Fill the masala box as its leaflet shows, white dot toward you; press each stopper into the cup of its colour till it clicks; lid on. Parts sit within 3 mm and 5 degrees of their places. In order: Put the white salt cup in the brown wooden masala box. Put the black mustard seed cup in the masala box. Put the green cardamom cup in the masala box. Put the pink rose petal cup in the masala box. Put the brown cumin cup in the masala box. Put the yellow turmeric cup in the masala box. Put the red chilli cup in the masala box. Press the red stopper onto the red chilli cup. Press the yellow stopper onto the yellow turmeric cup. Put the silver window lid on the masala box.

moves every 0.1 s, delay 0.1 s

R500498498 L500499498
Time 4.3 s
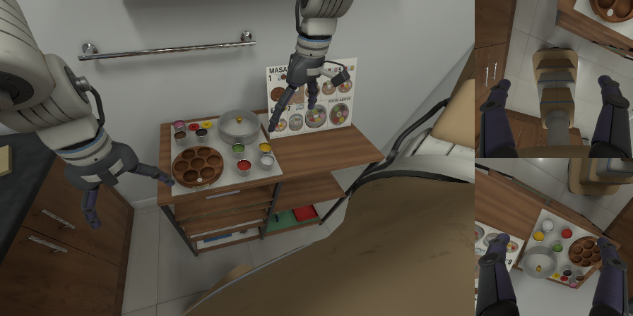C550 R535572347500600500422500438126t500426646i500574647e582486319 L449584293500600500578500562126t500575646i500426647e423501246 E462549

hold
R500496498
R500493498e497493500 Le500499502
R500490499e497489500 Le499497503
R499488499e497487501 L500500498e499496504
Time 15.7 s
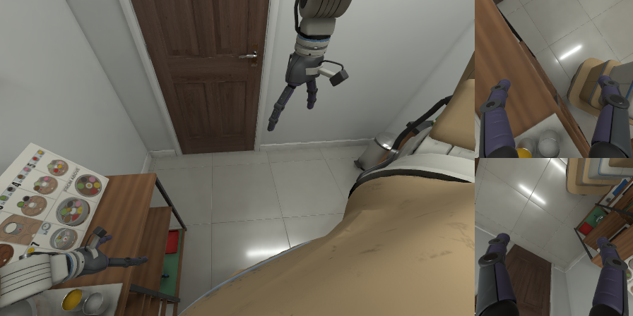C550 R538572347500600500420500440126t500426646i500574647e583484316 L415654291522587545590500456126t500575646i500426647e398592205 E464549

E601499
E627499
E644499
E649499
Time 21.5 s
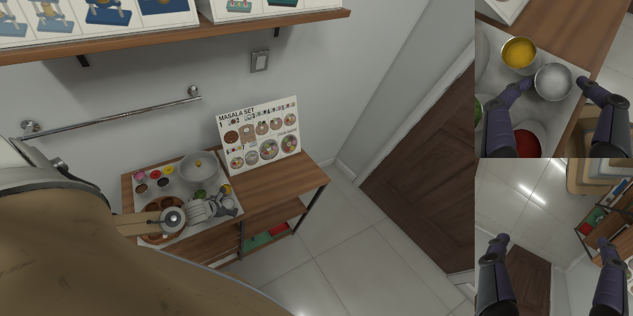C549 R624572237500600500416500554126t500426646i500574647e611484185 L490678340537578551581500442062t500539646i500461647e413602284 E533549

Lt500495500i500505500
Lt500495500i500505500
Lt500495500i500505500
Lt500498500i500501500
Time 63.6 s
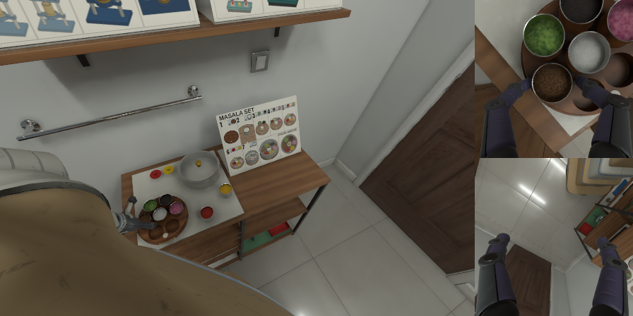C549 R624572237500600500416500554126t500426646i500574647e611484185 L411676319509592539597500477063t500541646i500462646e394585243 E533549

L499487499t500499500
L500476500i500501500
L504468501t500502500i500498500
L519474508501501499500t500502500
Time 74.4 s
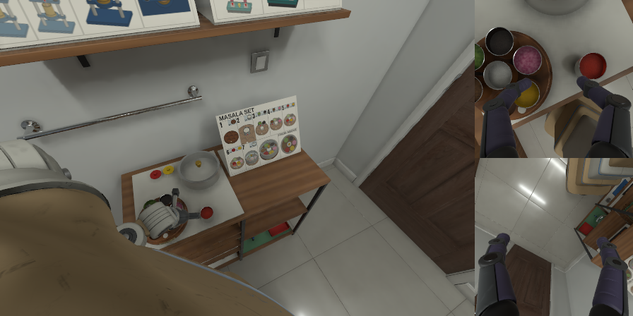C549 R624572237500600500416500554126t500426646i500574647e611484185 L456665324502591542600501494067t500542646i500459646e397593277 E533549

L534500510495514500500e540531468
L522505505496509500500e532520481
L510508501498504500500
L504505500
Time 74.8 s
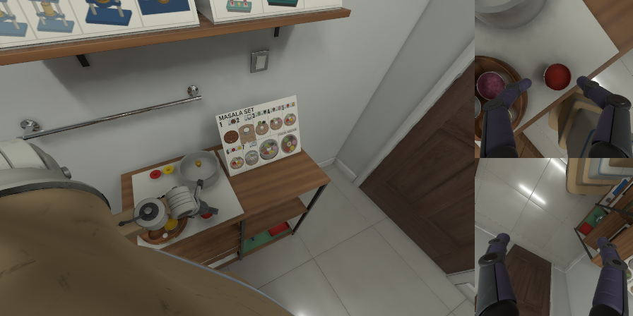C549 R624572237500600500416500554126t500426646i500574647e611484185 L468666328507593535598501478067t500542646i500459646e408602270 E533549

hold
hold
hold
L500504499
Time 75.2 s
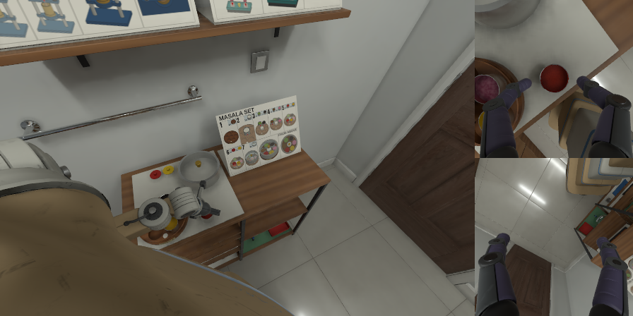C549 R624572237500600500416500554126t500426646i500574647e611484185 L469667328508593535597500478067t500542646i500459646e409602270 E533549

L500509499
L499515499
L498520499
L498518499
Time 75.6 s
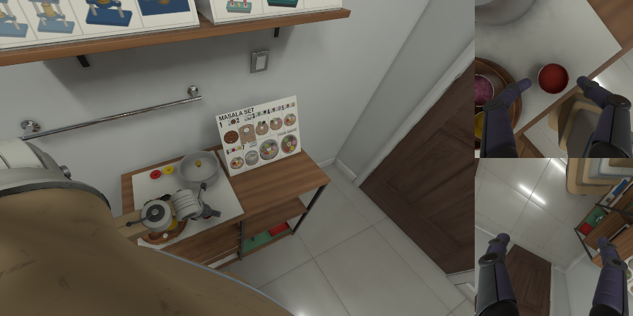C549 R624572237500600500416500554126t500426646i500574647e611484185 L469673328508593535598500478067t500542646i500459646e409602272 E533549

L499511499
hold
L499500499
hold
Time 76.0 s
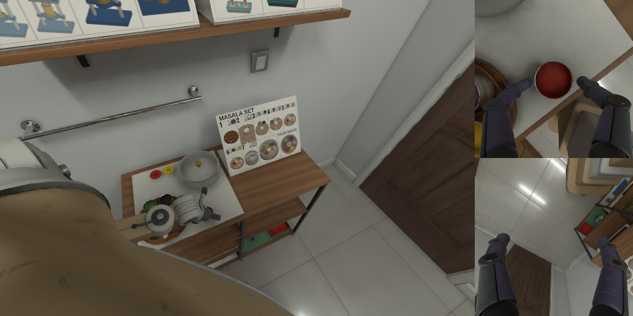C549 R624572237500600500416500554126t500426646i500574647e611484185 L469677328508593535598500478067t500542646i500459646e410602273 E533549

Lt500495500i500505500
hold
L500500500t500495500i500505500
Lt500495500i500505500
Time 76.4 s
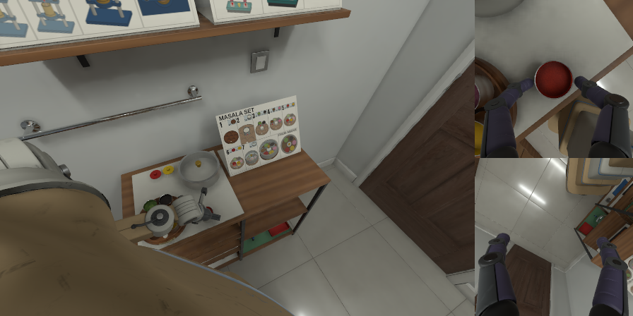C549 R624572237500600500416500554126t500426646i500574647e611484185 L469678328508593535598500478058t500538646i500463646e410602273 E533549

Lt500495500i500505500
L499498499t500495500i500505500
Lt500495500i500505500
Lt500498500i500504500
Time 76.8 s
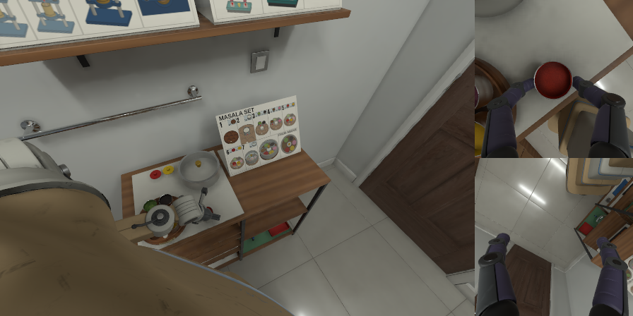C549 R624572237500600500416500554126t500426646i500574647e611484185 L469678328508593535598500478050t500533646i500466647e410602273 E533549

Lt500494499i500511498
Lt500489497i500519495
Lt500487497i500520495
Lt500485497i500521495
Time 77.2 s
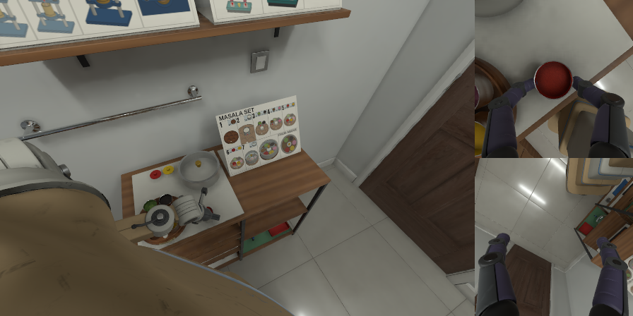C549 R624572237500600500416500554126t500426646i500574647e611484185 L469678328508593535598500478047t500532646i500468646e410602273 E533549

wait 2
L499494499
L499488499
L497478499
L493470497
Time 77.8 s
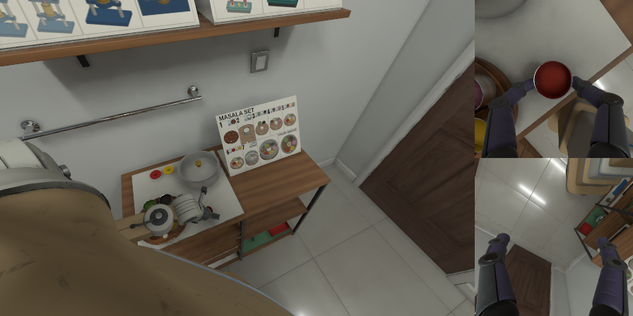C549 R624572237500600500416500554126t500426646i500574647e611484185 L469674328508593535598500478047t500531646i500468647e408602271 E533549

L483466493500499500500
L471469488500497500500e496495458
L461480485500496500500e501493447
L456490484500496500500e504489449
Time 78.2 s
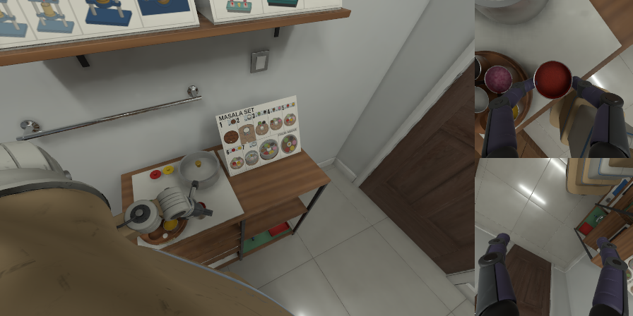C549 R624572237500600500416500554126t500426646i500574647e611484185 L460661324507593535598500480047t500531646i500468647e407599253 E533549

L454496483500496500500e498485461
L453499483500496501500e487480471
L453500482500497501500e481475477
L455500483500497500500
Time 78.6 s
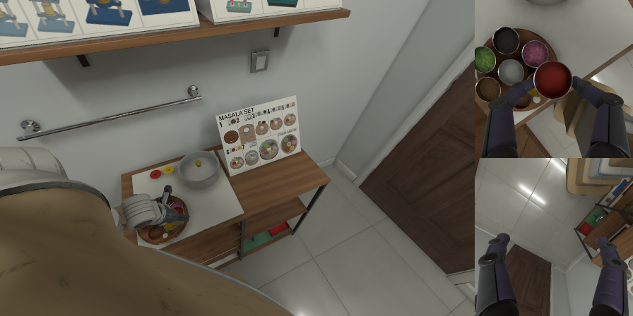C549 R624572237500600500416500554126t500426646i500574647e611484185 L440660317505593536599500486047t500531646i500468647e403590239 E533549

L460502485500497500500
L466504487500497500500
L478505491
L488505495500499501500
